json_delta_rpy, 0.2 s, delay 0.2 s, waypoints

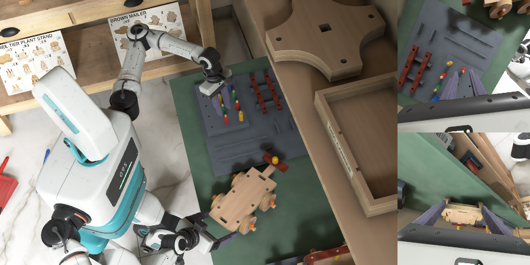R 420 22 61, 31 65 -70, -91 42 0, 110. L 318 457 125, 13 -7 -99, -43 -90 0, 34. Base. Camera 735 -601 1587, -27 52 -81, 95 30 -12

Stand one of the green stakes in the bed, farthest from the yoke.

{"right": {"position": {"x": -0.2, "y": -0.3, "z": 0.0}, "rotation": {"roll": 0.7, "pitch": -0.3, "yaw": 0.0}, "grip": 0.78}, "left": {"position": {"x": -18.9, "y": 46.1, "z": -5.2}, "rotation": {"roll": -0.1, "pitch": -1.1, "yaw": 0.0}}, "base": {"forward": -0.1, "left": 0.1, "turn_left": 0.0}}
